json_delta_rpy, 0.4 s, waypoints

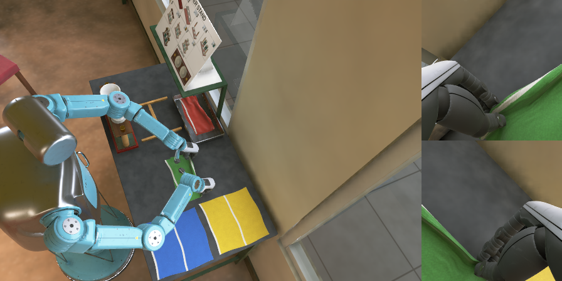R 602 -123 24, -10 0 -100, 100 0 -10, 0, tips 14 28 123, 20 41 122, 4 41 122. L 598 64 23, -10 0 -100, -100 -1 10, 0, tips 15 -40 124, 21 -54 126, 4 -52 125. Base. Camera 271 -611 1500, 27 43 -86, 92 -38 10

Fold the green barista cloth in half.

{"right": {"position": {"x": 0.0, "y": -0.1, "z": 0.0}, "thumb": {"thumb_x": 3.3, "thumb_y": 24.6, "thumb_z": -8.8}, "index": {"index_x": -2.2, "index_y": -12.6, "index_z": -7.2}, "middle": {"middle_x": 0.6, "middle_y": -3.5, "middle_z": -2.2}}, "left": {"position": {"x": 2.7, "y": 0.2, "z": 0.0}, "grip": 0.29, "thumb": {"thumb_x": -0.5, "thumb_y": 14.4, "thumb_z": 0.1}, "index": {"index_x": 0.6, "index_y": -13.5, "index_z": -0.4}, "middle": {"middle_x": 0.1, "middle_y": -16.0, "middle_z": 0.2}}}
